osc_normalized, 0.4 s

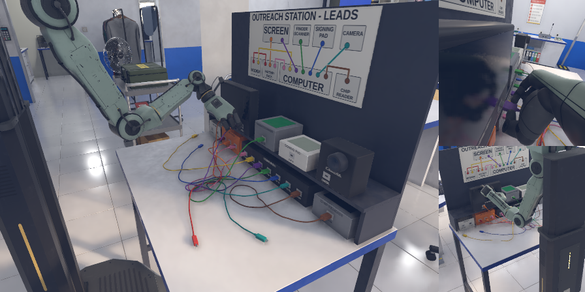R 659 37 148, 47 -2 -88, 3 -100 4, 6, tips 23 38 128, 24 73 131, 8 54 75, -14 52 67. Camera 172 -937 566, 35 84 -42, 92 -39 -1

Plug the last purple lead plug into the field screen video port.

[0.001, 0.001, 0.000, 0.000, 0.000, 0.000, 1.00, 0.009, 0.052, -0.030, 0.012, -0.046, -0.034, 0.000, 0.000, 0.006, 0.000, 0.000, 0.000]
